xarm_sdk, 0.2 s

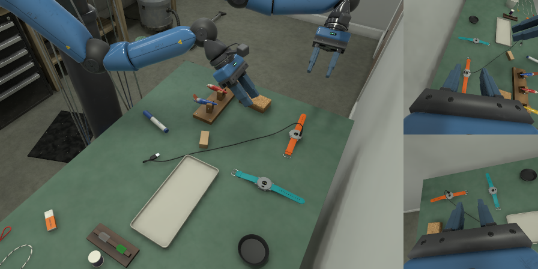R 561 257 212, 66 26 -71, 37 -93 0, 33. L 616 490 236, 32 -67 -67, -90 -43 0, 45. Base. Camera 989 -245 765, -54 41 -74, 61 80 0
right.set_servo_cartesian([560.5, 256.8, 212.0, 179.9, -45.1, 21.5])
right.set_gripper_position(303)
left.set_servo_cartesian([615.7, 490.1, 236.2, 180.0, -48.0, -64.7])
left.set_gripper_position(406)
base.move(0.0, 0.0, 0.0)

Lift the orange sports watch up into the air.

right.set_servo_cartesian([560.8, 257.0, 212.3, 179.9, -45.1, 21.5])
left.set_servo_cartesian([616.0, 490.3, 213.7, 180.0, -48.0, -64.8])
